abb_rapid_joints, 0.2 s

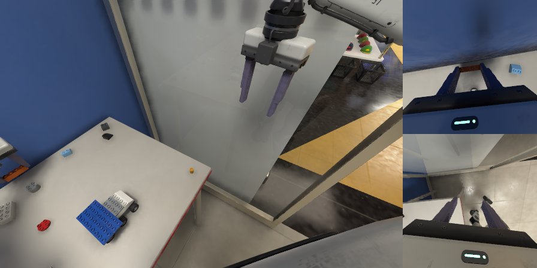R joints 105 51 -83 99 -77 106 -69, 450 -260 308, 0 0 -100, -87 -50 0, 76. L joints 89 51 -119 52 -89 50 -130, 606 570 53, 28 26 -93, 68 -73 0, 63. Torso joints 398. Base. Head -15 47. Camera 147 -21 567, 66 -18 -73, -26 -97 0
T_ROB_R: MoveAbsJ [105.0,51.0,-83.5,99.4,-77.4,106.2,-69.2], vmax, fine, tool0;
T_ROB_R: g_MoveTo 75.7;
T_ROB_L: MoveAbsJ [88.5,50.9,-118.9,51.6,-89.2,50.5,-130.4], vmax, fine, tool0;
T_ROB_L: g_MoveTo 62.6;
Set_torso [397.9];
Set_base [0.0,0.0,0.0];
Set_head [-15.0,47.0];

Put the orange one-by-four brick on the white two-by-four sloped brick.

T_ROB_R: MoveAbsJ [105.0,51.0,-83.4,99.4,-77.4,106.2,-69.2], vmax, fine, tool0;
T_ROB_L: MoveAbsJ [93.0,52.3,-121.6,60.6,-94.7,54.2,-115.8], vmax, fine, tool0;
T_ROB_L: g_MoveTo 52.8;
Set_head [-14.9,47.0];
